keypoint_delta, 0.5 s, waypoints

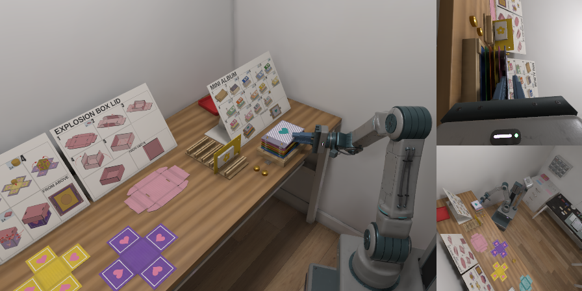R 268 832 1048, -98 -1 21, 0 -100 -2, 14. Base. Camera 924, -3 63 77, 100 5 0

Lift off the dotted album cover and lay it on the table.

R499501501500487499500515500 B500500500
